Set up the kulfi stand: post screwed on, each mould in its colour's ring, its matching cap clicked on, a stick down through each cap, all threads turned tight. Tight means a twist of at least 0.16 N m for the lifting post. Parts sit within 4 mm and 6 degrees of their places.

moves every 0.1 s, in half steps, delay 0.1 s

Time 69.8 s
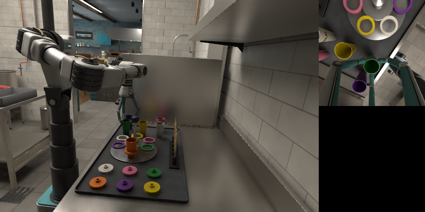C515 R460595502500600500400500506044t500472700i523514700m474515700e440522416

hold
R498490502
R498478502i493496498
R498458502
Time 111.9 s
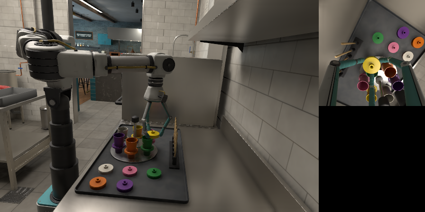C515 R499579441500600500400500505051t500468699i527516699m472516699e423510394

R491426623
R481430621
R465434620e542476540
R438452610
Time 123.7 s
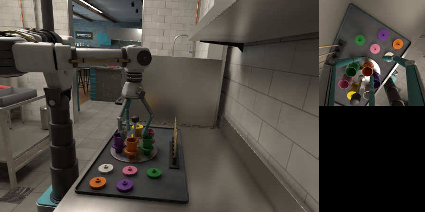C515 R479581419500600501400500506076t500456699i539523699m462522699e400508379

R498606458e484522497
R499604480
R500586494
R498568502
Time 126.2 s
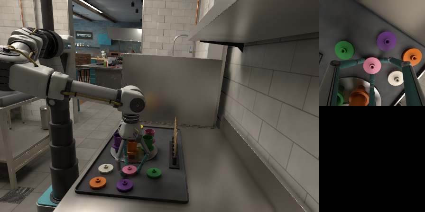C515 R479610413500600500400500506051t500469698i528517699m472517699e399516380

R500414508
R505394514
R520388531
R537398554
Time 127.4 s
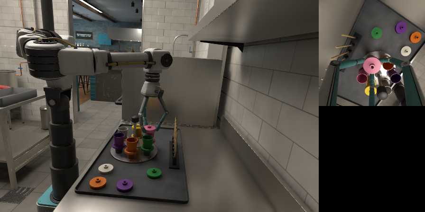C515 R496578446500600500400500506051t500469698i528517699m472517699e425510395

R494500605
R493500585
R493500558m520486494
R496500532
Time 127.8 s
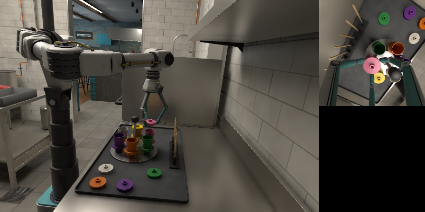C515 R495578463500600500400500506051t500469698i528517699m472517699e432511402

R497498514
hold
hold
hold
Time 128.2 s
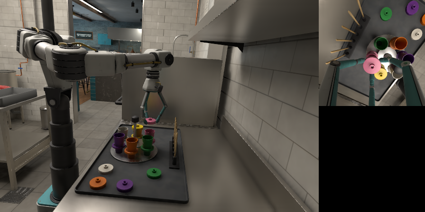C515 R495578466500600500400500506051t500469698i527517699m472516699e433511403

R504514504498500502500
R510530505494500508500
R512540507493500512500
R510538507489500519500
R506532508489500521500
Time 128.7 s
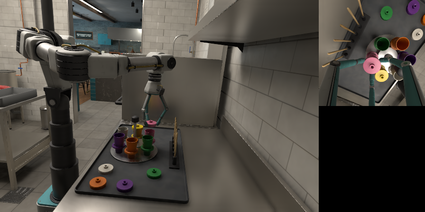C515 R496583466495600498400495506051t500469698i527517699m472516699e437513408

R504526508487500523500
R502520506
R500514504
R494508498
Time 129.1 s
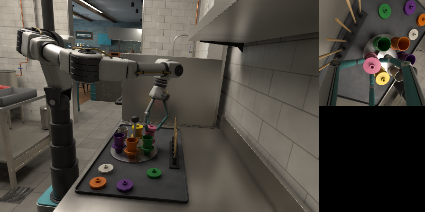C515 R497588467483598492402484506051t500469698i527517699m472516699e441514414

R488504497
R488502495502500494500
R488502497505500490500
R488500497509500483500
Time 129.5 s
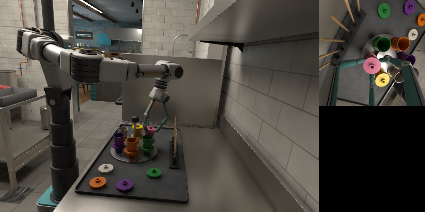C515 R496589466485599492401485506051t500469698i527517699m472516699e440515412

R486502497511500479500
R490504499511500477500
R494506500509500481500t500515497i480486494m521487494
R496506502
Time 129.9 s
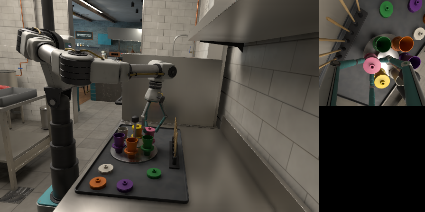C515 R495590465496600498400497506051t500469698i527516699m472516699e433516404

R500504504504500494500
R500502504
hold
R498498502500500500500
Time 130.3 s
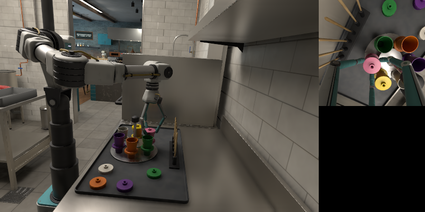C515 R495591466500600500400500506051t500469699i528516699m472516699e432517403

hold
hold
R498504502t500520495i475485491m524484492
R498510502t500531491i462477484m537477485
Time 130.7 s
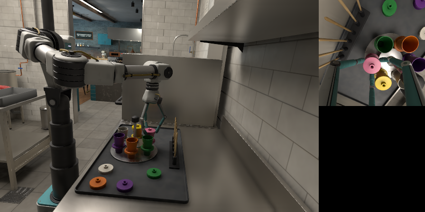C515 R495591466500600500400500506051t500469699i528516699m472516699e432517403

R498516502t500533489i459475482m541475483
R498522502t500534489m541475483
R496524502i459475482
R496526502t500532490i459474482
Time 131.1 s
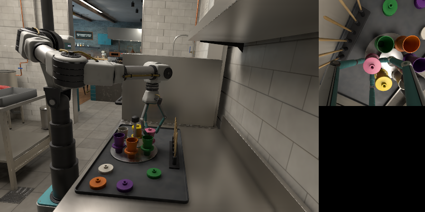C515 R495592466500600500400500506050t500470698i527516698m473517698e432517403

Rt500533489i458475483m541475483
R498522500
R498510500e500494498
R498498500e498494496
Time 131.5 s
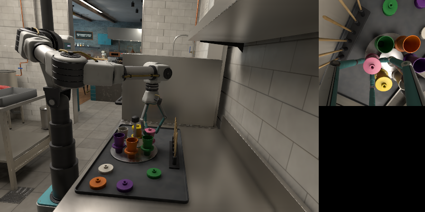C515 R495592466500600500400500506050t500470698i527516699m473517698e432517404

R498496502e498494496
hold
R496498502
hold
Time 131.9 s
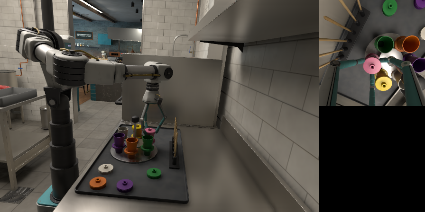C515 R495592466500600500400500506050t500470698i527517699m473517698e432516404

hold
Rt500517496i478487494m522487494
R498498502500498500500t500499500i500500501m500500501
Ri501500500m499500500
Rt500499500i501500500m499500500
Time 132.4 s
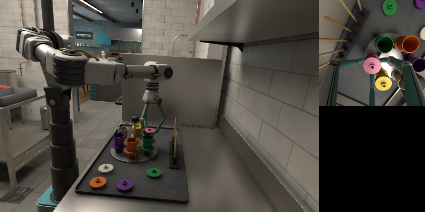C515 R495592466500600500400500505054t500468698i529518700m471518699e432516403

R498492502t500499500i501500499m499500499
R498484502t500498500i502501500m499501500
R498468502t500490501i508504500m492504500
R498454498t500489501i509505500m492504500
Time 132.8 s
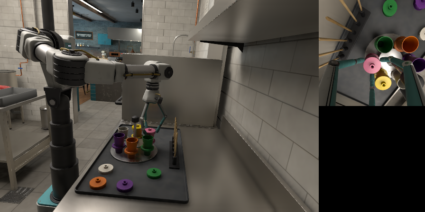C515 R495590466500600500400500505062t500464698i532519699m468520699e432515403

R499448482i506503500m494503500
R500450460500502498500
R502464428t500499500
R504474400
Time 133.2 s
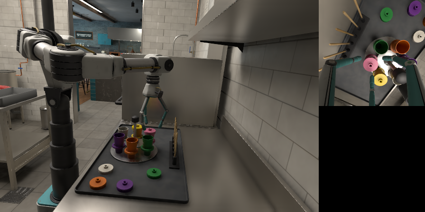C515 R496582460500600500400500505076t500456699i538522699m462522699e430512400

R507482379m499500500
R507486371
R503490370
R495492374
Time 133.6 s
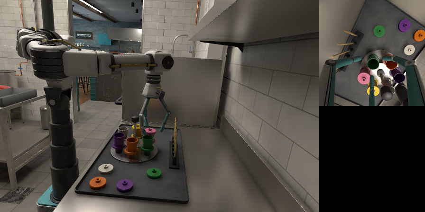C515 R497580439500600500400500506076t500456699i538522699m462522699e421510392

R468500390
R435508409
R402518437
R384522458
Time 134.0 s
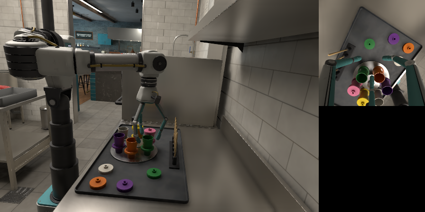C515 R489581421501600500400501506076t500456699i538522699m462522699e408509383

R376524473
R373528479
R377536481
R385546482
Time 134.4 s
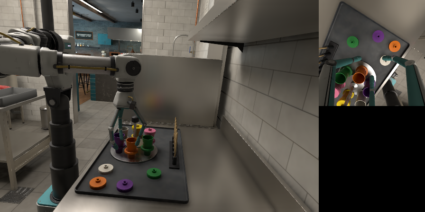C515 R468586417501600500400501506076t500456699i538522699m462522699e389507375

R411564487
R442578493
R470576500
R488564501
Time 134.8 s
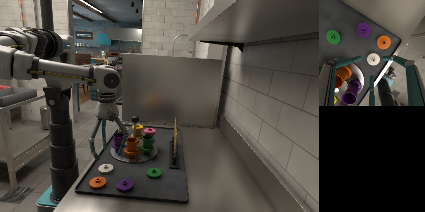C515 R456598415501600500400501506076t500456699i538522699m462522699e379507373

R496540502
hold
hold
hold
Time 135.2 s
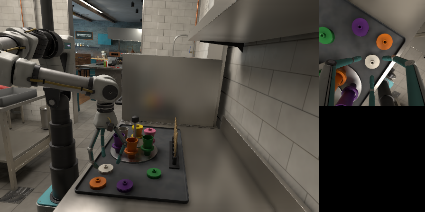C515 R456604415500600500400500506076t500456699i538522699m462522699e380509373

hold
R496518502t500505500i496497500m504497500
R496538502
R496546502t500505500i496498500m504498500e508504502
R496538502t500505500i496498500m504498500e506504502
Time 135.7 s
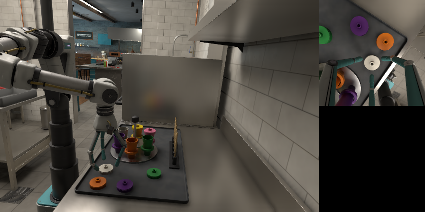C515 R455609415500600500400500506067t500461699i535520699m465520699e381510374

R498522502500500500500i496498500m504498500
Rt500504500i496498500m504498500
Rt500504500i496498500m504498500
Rt500504500i496497500m504498500
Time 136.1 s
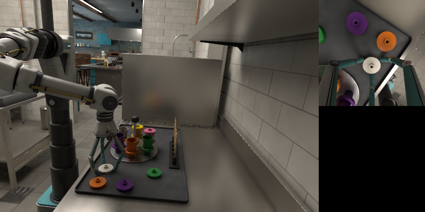C515 R455612415500600500400500506056t500466699i530517699m470518699e382510374

Rt500504500i496497500m504498500
Rt500502500m503498500
Rt500508498i489494497m510493497
Rt500515496i481489494m518489495
R498490504t500517496i479488494m521487494
R498476504
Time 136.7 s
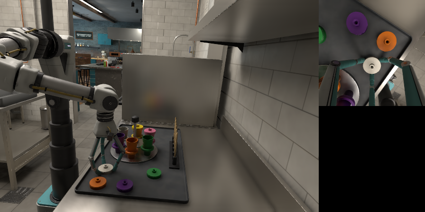C515 R455612415500600500400500506051t500469699i527516699m472517699e382510374

R498456502
R498436502
R497416514
R496400532
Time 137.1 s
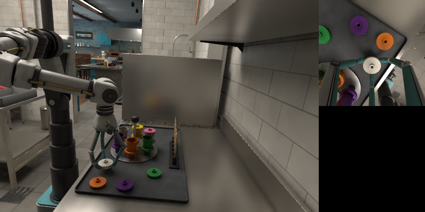C515 R455603415500600500400500506051t500469699i527516699m472517699e380508373

R493398562
R491410589
R488424609
R489432619
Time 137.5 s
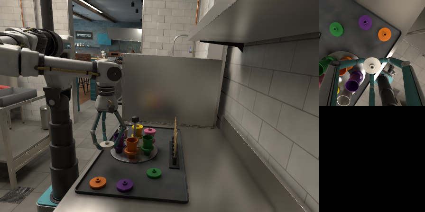C515 R454588427501600500400501506051t500469699i527516699m472517699e384507374

R487436623e571500520
R487438625
R491442625
R499446624
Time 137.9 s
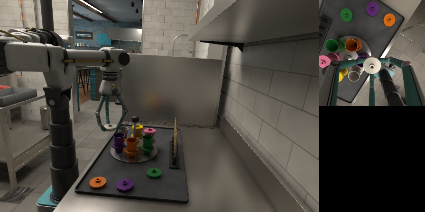C515 R453577448500600500400500506051t500469699i527516699m472517699e398507379

R518462615
R543486596
R552510571
R545528546
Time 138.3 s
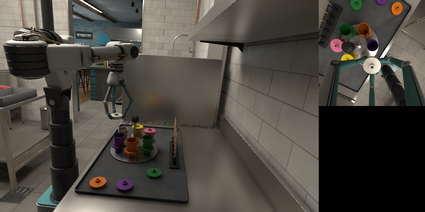C515 R458574465500600500400500506051t500469699i527516699m472517699e416509388

R527530525t500515496i481487494m521488494
R511520511
hold
hold
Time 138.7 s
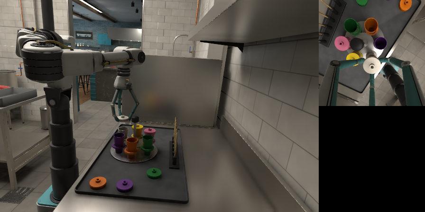C515 R462578468500600500400500506051t500469698i528516699m472517699e419511391

hold
R498498502
R498500502
R498514506496500498500
R497530512492500496500
R495540514486500495500
